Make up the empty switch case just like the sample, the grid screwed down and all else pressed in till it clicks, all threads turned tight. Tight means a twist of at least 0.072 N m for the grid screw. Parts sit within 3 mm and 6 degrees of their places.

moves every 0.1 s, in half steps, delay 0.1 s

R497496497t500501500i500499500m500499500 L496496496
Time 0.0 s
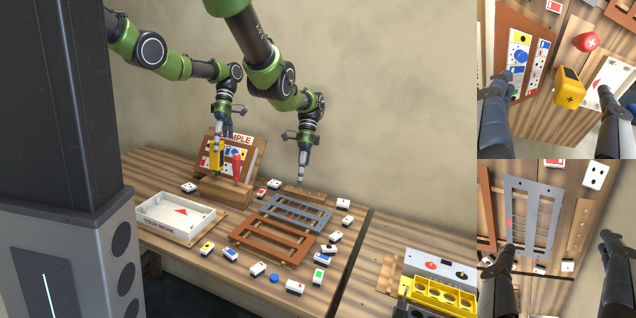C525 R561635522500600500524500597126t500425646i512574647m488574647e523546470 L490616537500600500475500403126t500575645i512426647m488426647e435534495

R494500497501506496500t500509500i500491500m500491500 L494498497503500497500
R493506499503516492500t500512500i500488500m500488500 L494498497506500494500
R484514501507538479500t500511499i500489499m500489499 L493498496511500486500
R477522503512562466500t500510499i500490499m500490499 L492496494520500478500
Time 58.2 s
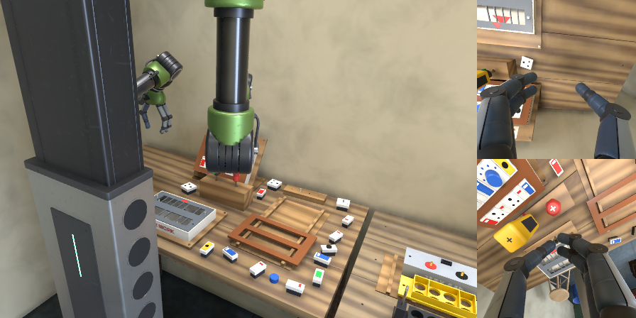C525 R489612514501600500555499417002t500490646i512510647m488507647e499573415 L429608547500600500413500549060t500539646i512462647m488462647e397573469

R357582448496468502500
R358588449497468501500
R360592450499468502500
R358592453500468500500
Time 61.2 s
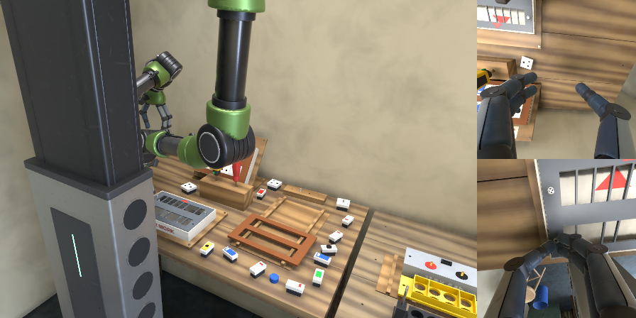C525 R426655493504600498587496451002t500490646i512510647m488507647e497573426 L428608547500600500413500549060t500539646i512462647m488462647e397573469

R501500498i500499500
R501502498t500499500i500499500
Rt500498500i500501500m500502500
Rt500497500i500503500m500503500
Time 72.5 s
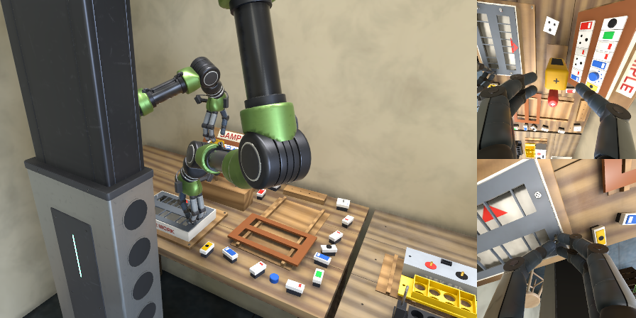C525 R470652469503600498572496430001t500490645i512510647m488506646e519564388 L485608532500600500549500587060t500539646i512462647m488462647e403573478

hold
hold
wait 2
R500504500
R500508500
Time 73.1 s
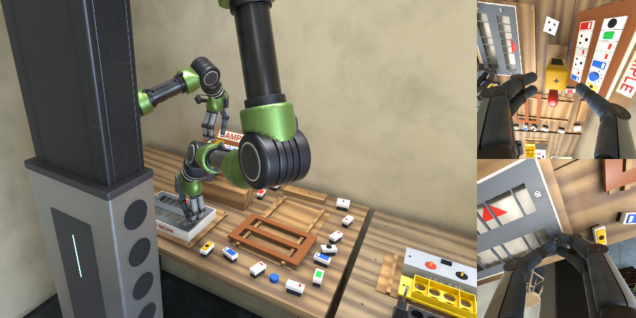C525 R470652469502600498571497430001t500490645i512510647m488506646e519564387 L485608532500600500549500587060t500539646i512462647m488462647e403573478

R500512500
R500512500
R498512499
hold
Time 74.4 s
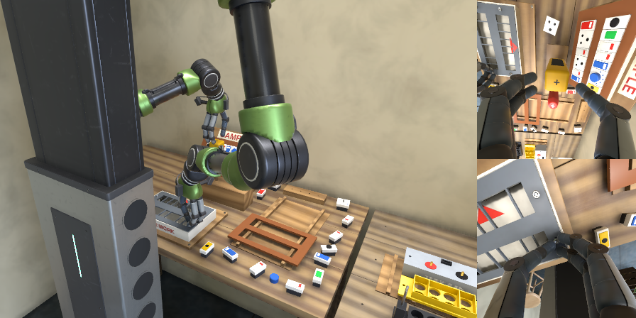C525 R470655469502600498571497430001t500490645i512511647m488506646e518564388 L485610532500600500549500587060t500539646i512462647m488462647e403573477

Rt500495500i500504500m500505500 L499584497
R498498499t500495500i500505500m500508500 L499588497
R498494499m500507500 L498588499
R498490499 L498582499t500496500i500504500m500504500
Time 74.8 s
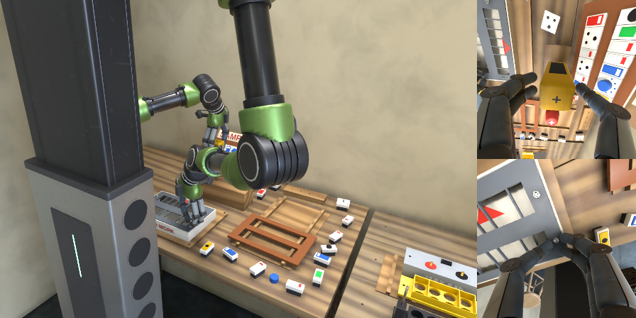C525 R470655469502600498571497430012t500485645i512515647m488512646e518564388 L486623532500600500549501587060t500539646i512462647m488462647e401573477

R500488500t500499500 L498564499t500488500i500512500m500512500
R500486500 L498544499t500488500i500512500m500512500
R500488500 Lt500488500i500513500m500513500
R498492499 L498510499t500495499i500504499m500504499
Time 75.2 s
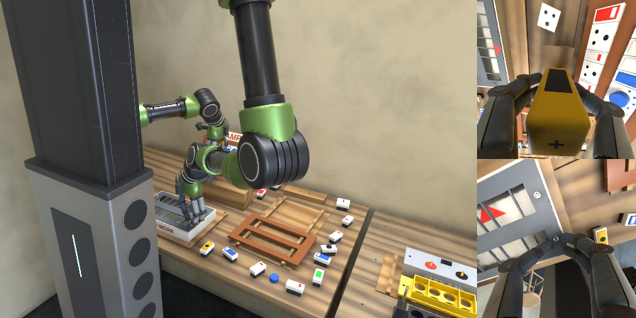C525 R470653469502600498571497430016t500483645i512516647m488515646e518564388 L486633532500600500549501587039t500529646i512472647m488472647e401573477

R498496499 Lt500482493i500514495m500514495
Lt500468484i500526490m500525490
Lt500462480i500531488m500530488
Lt500464481i500531488
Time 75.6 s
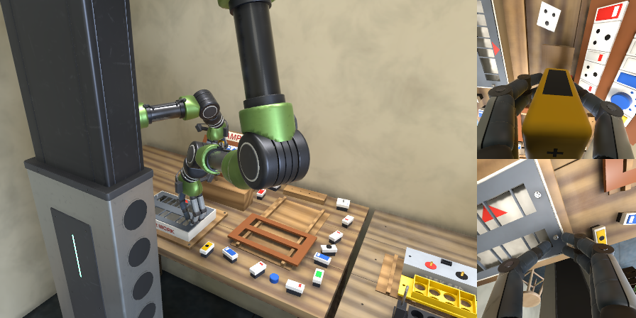C525 R470653469502600498571497430016t500483645i512516647m488515646e518564387 L486634532500600500549500587035t500525644i512473646m488473646e401573477

Lt500465482m500531488
hold
hold
hold
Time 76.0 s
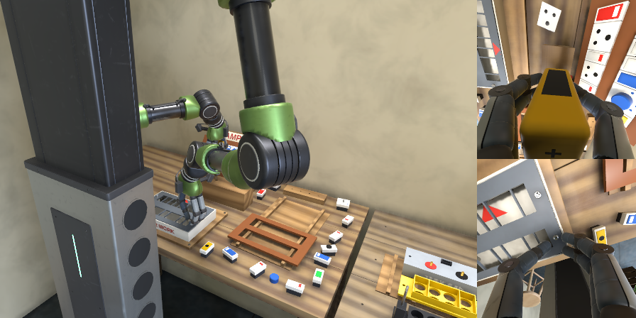C525 R470653469502600498571497430016t500483645i512516647m488515646e518564387 L485634532500600499549501587035t500525644i512473646m488473646e401573477

hold
hold
hold
hold
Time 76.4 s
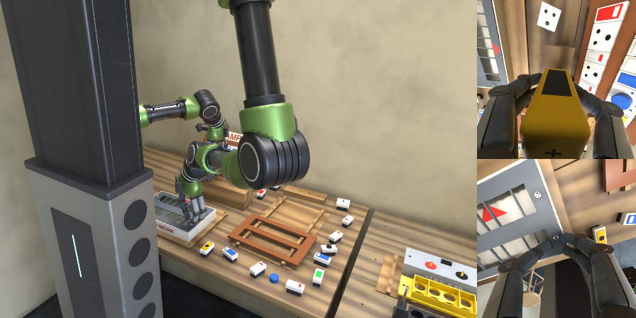C525 R470653469502600498571497430016t500483645i512516647m488515646e518564387 L486634532500600499549501587035t500525644i512473646m488473646e401573477

hold
R498496499 L498498499
R502492501t500496500i500504499m500504500 L498490499
R517482503497504498500t500492500i500507499m500508500 L498470499
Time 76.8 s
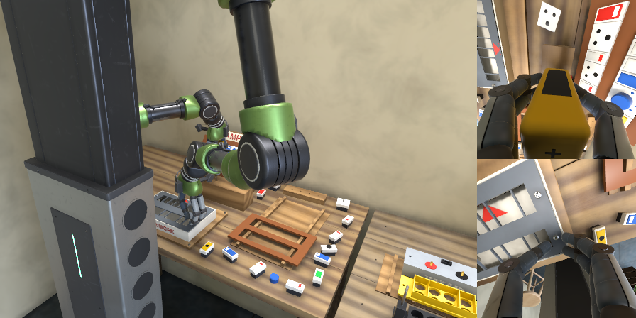C525 R470652469502600498571497430016t500483645i512516647m488516646e518564387 L485634532500600499549501587035t500525644i512473646m488473646e401573477

R537474508495508497500 L500442500
R572470512489516496500t500496500i500504500 L499400497
R602474516484522495500 L498370487501498498500
R627480517481524496500 L495374446503496499500
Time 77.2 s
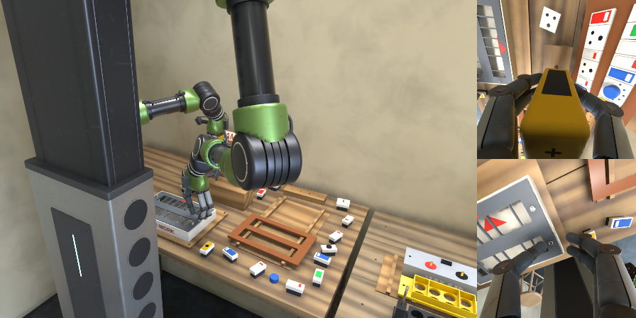C525 R477649471503600494568493427030t500476645i512523646m488523646e515564385 L485625532500600499549501587035t500525644i512473646m488473646e401573476

R639490517480524498500 L488402398503492499500
R648500517481520500500 L482450357500494500500
R655510517480516502500 L479488339499498502500
R661516514484510504500 L477512331497502501500
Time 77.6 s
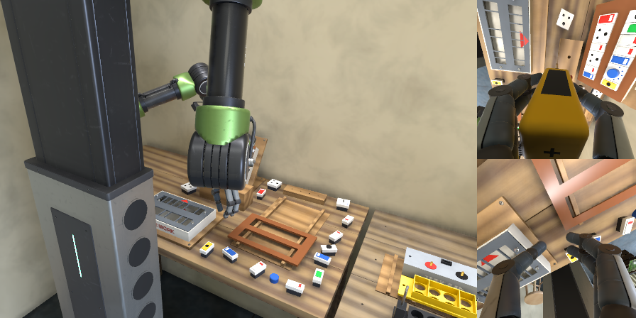C525 R498647473502599483558485420031t500476645i512523646m488523646e495565385 L484610517500600501546499589035t500525644i512473646m488473646e397573475

R666520510486506504500 L476522332497506501500
R669518505 L476530351
R670514498496500502500 L481536379498506499500
R670510491502498501500 L485536419
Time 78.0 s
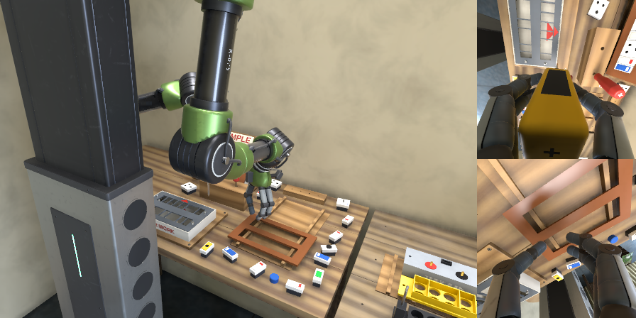C525 R523650475498597477556482419031t500476645i512523646m488523646e486570403 L480614492500600501548499588035t500525644i512473646m488473646e388572477

R669506486507496500500 L492530454
R668504483514492499500
R667502480517490498500 L498508492
R668502478523488497500
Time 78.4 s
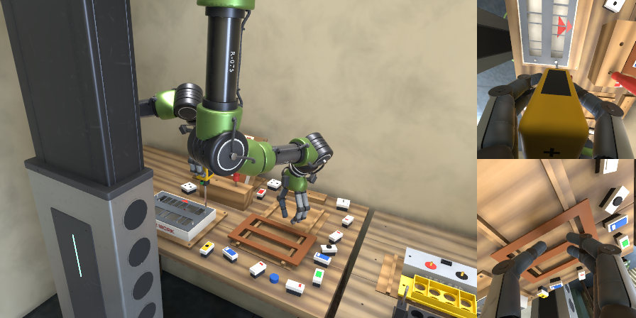C525 R550651473498598482558486419031t500476645i512523646m488523646e492573418 L479619485501600500549500587035t500525644i512473646m488473646e385572480

R665504476524486498500
R644510476525486496500
R618514477523488497500
R577518483515492497500
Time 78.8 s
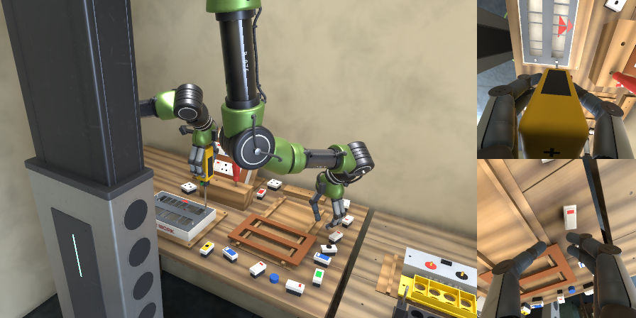C525 R575653470499600495563497423031t500476645i512523646m488523646e508573427 L479619485500600500549500587035t500525644i512473646m488473646e385572480

R543516490
R516512496
hold
hold
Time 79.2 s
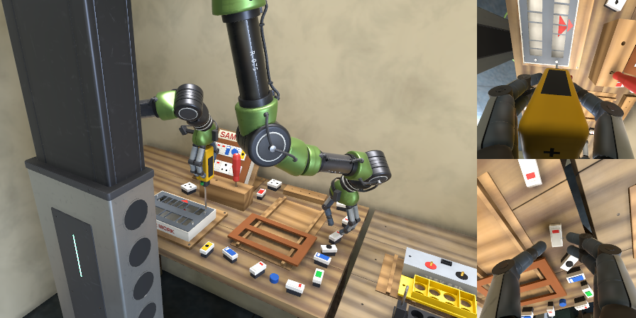C525 R582655469499600500565500424031t500476645i512523646m488523646e517572429 L480619485500600500549500587035t500525644i512473646m488473646e385572480

Lt500466483i500532487m500531487
hold
hold
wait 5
L496496500
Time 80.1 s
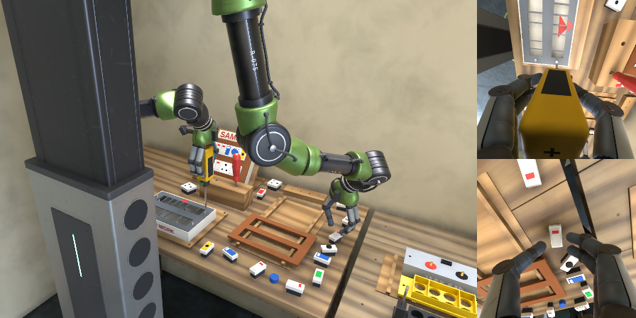C525 R583656469500600500565500424031t500476645i512523646m488523646e517572429 L479619485500600500549500587035t500525644i512473646m488473646e385572480

R496498500
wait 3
R498498499
L498498499
L498500499499500502500
L499504502
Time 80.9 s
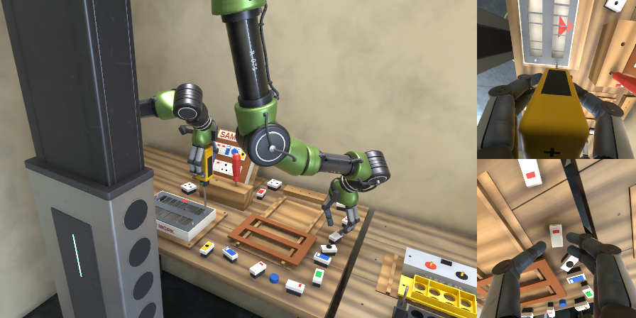C525 R582656469500600500565500424031t500476645i512523646m488523646e517572429 L479619485500600500549500587035t500525644i512473646m488473646e385572480

L499508502498500503500
L499512502
L497516501
L497518501
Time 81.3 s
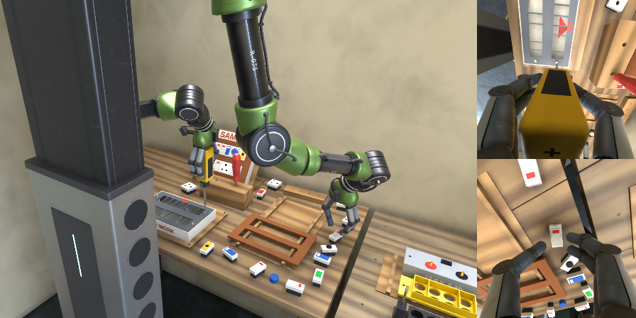C525 R582656469500600500565500424031t500476645i512523646m488523646e517572429 L479620485499600499549501587035t500525644i512473646m488473646e386572480

L497518501
L498516499
L497512498
hold
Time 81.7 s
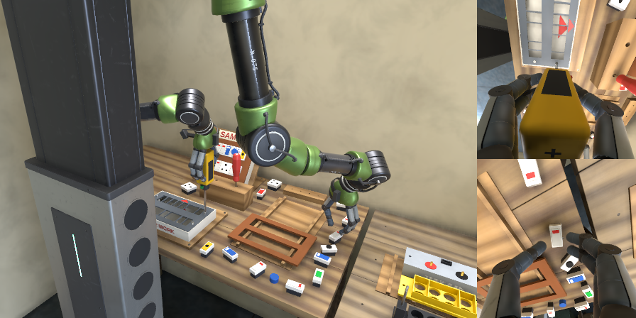C525 R582656469500600500565500424031t500476645i512523646m488523646e517572429 L480623485499600499549502587035t500525644i512473646m488473646e386572479

L496512500
hold
hold
hold
